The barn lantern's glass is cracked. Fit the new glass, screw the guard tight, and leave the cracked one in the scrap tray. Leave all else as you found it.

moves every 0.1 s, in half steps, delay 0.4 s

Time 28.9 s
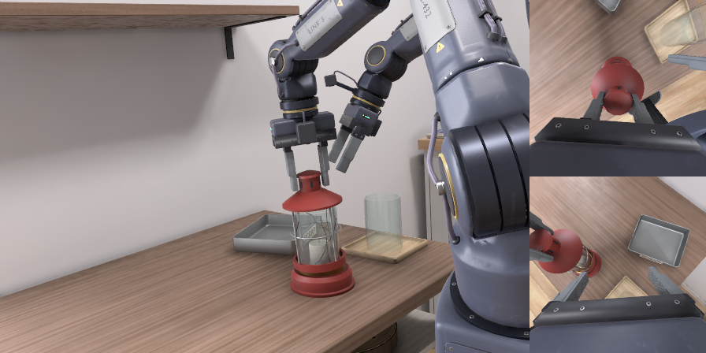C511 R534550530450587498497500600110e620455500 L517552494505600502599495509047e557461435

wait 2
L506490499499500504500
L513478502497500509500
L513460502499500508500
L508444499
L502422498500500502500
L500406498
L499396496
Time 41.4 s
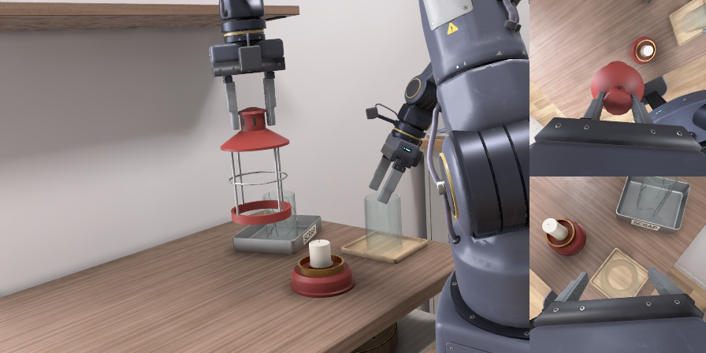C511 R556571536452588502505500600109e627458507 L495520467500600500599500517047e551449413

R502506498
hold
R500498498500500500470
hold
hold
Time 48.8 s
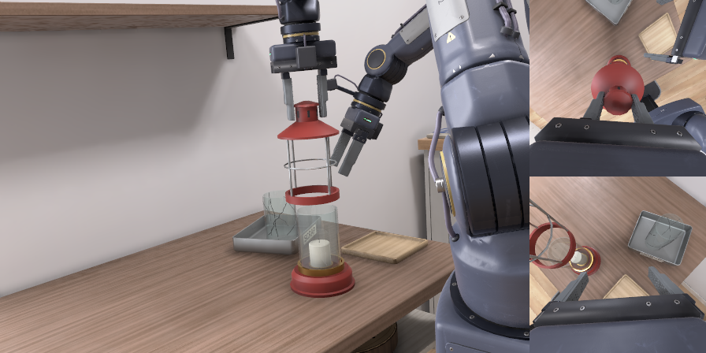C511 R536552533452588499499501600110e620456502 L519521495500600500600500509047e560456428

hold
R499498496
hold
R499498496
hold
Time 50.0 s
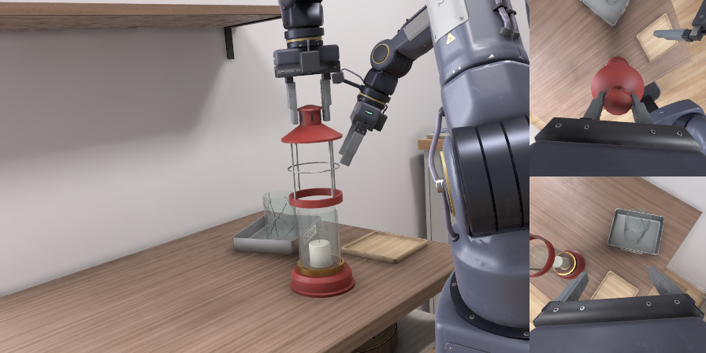C511 R540550545452588506512500599110e622456502 L520523496500600500600500508047e561457429

L501586494500472500500
L499588496500472500500
L499572496500476500500
L501552496500486500500
L499534496500494500500
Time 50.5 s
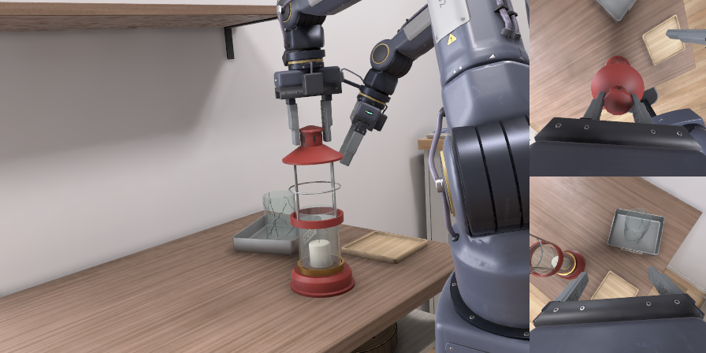C511 R540550545452588506512500599110e622456502 L520535495500600500598500521047e562458430

L500516498
hold
hold
hold
L502502498
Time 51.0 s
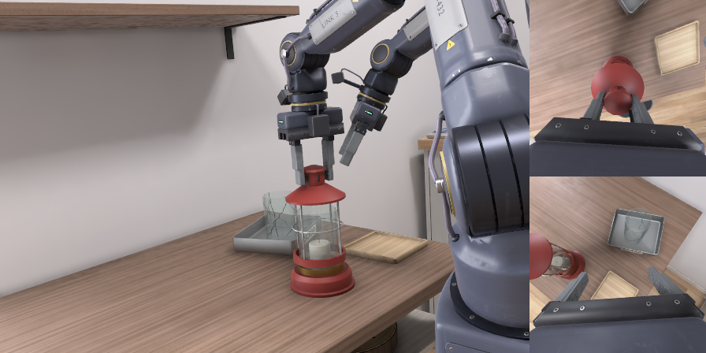C511 R540550545452588506512500599110e622456502 L520551495500600499594500535047e563462436

L502506500
L502508500
L502506500502502500500
L502506498502516500500
L500506498500530500500
L502510498500536500500
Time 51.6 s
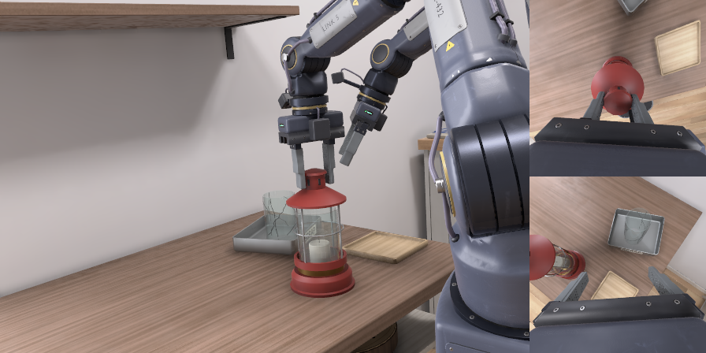C511 R540550545452588506512500599110e622456502 L520552495500600499594500535047e563463437

L501514496500542502500
L503516495500570502500
L503516495498598500500
L503516495498610500500
L505516495498612500500
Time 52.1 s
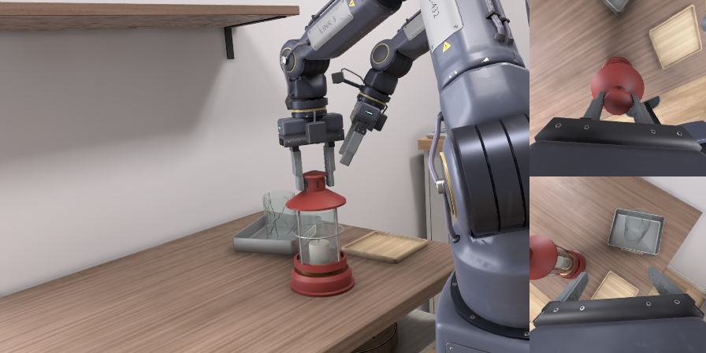C511 R540550545452588506512500599110e621456502 L520553496500600500598500519047e561462437

L505516495498612500500
L507516495498614500500
L507516495498614500500
L507516495498614500500
L507516493498612500500
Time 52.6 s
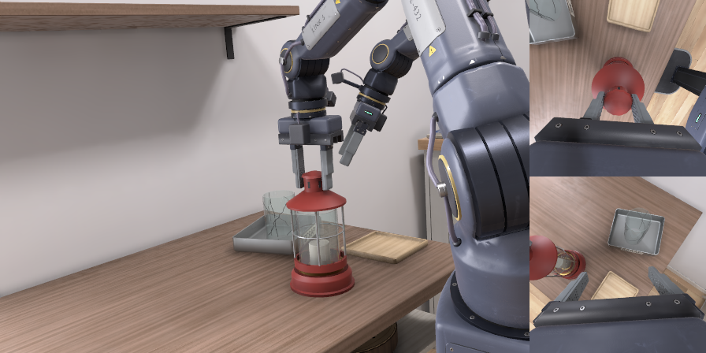C511 R540550545452588506512500599110e621456502 L519553496500600501573501432047e553460433

L509516492498612498500
L508516490498614498500
L506516491498612500500e469506497
L506516491498614500500e471508499
L506516491496614501500
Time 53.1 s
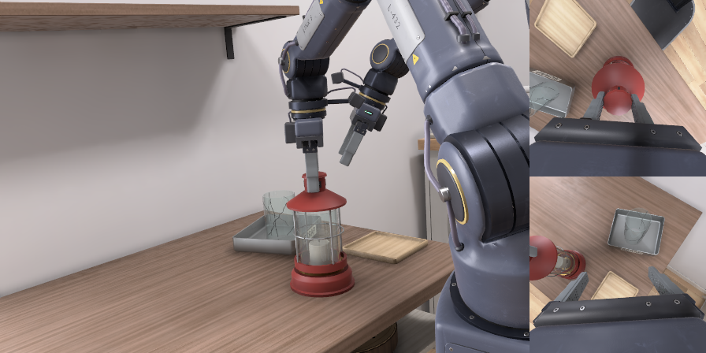C511 R540550545452588506512500599110e621456502 L519553496499600501479501402047e543459429

L504516489496614501500
L504516489496612501500
L504516489496616501500
L502516489498614500500
L502516489498614500500
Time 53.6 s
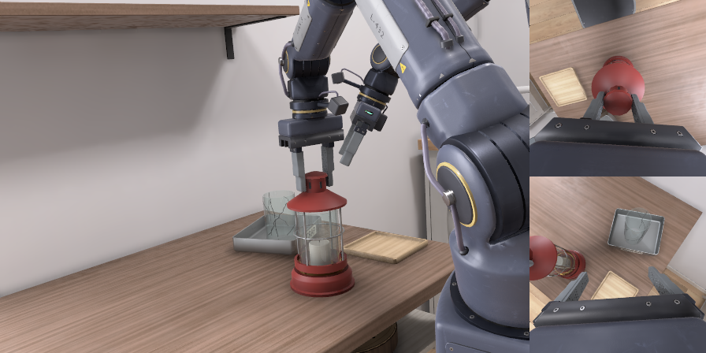C511 R540550545452588506512500599110e622456502 L520554496499600501409500458047e534460426

L502516489498612500500
L500514490498612502500
L500514490498614502500
L500514490498612502500
L500514490498614500500
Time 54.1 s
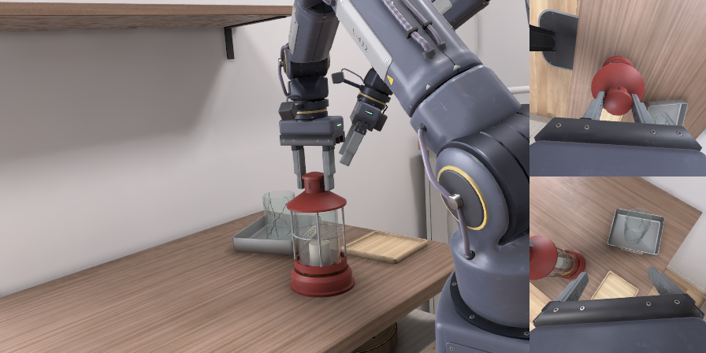C511 R540550545452588506512500599110e622456502 L520554496500600501423499564047e525462424

L498514490500612500500
L499514492500614500500
L499514492498612500500
L499514494498614500500
L501514494498614500500
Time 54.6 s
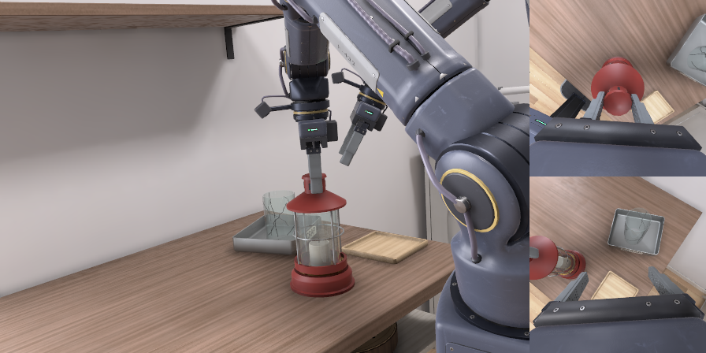C511 R540550545452588506512500599110e622456502 L520554496500600500516500599047e518466423

L501512494498604500500
L501506494498568500500
L501500496498526500514
L503498495
hold
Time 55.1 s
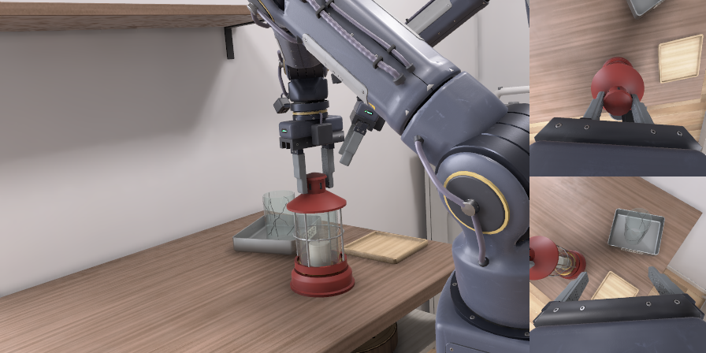C511 R540550545452588506512500599110e621456502 L520554496500600501593500538047e510471421

hold
hold
hold
hold
hold
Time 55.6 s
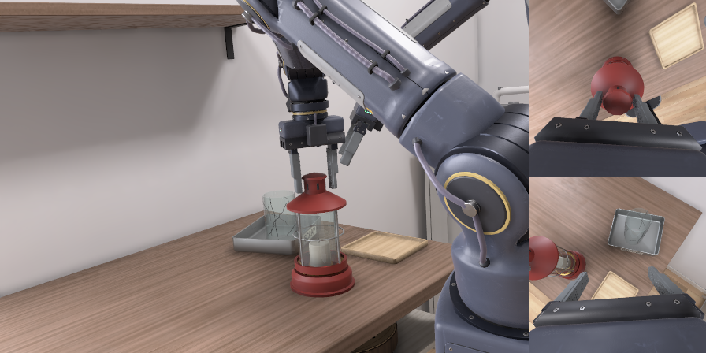C511 R540550545452588506512500599110e622456502 L520554495500600500598500518061e508472421

L500498498500456500500
L500498498500410500500
L500498498500392500500
L500500498500392500500
L500500498500390500500
L500498498500390500500
L502498498500390500500
